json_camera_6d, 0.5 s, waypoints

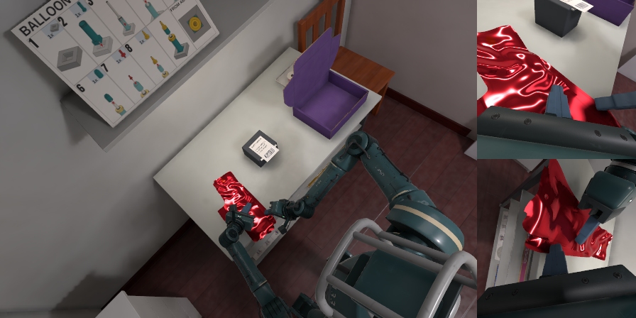R 124 226 1256, -55 21 81, -80 -38 -46, 0. L 43 204 1285, 38 -44 81, 92 23 -31, 0. Base. Camera 1247, -20 -42 -88
{"right": {"position": [0.124, 0.226, 1.256], "rotation": [-0.213, 0.901, -0.378, -0.805, -0.381, -0.455], "gripper": 0.000}, "left": {"position": [0.043, 0.204, 1.285], "rotation": [0.045, -0.867, -0.497, 0.923, 0.226, -0.312], "gripper": 0.000}, "base": [0.000, 0.000, 0.000]}

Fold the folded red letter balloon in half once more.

{"right": {"position": [0.129, 0.231, 1.257], "rotation": [-0.218, 0.900, -0.378, -0.812, -0.382, -0.442], "gripper": 0.000}, "left": {"position": [0.043, 0.206, 1.287], "rotation": [0.046, -0.871, -0.490, 0.924, 0.224, -0.311], "gripper": 0.000}, "base": [0.000, 0.000, 0.000]}
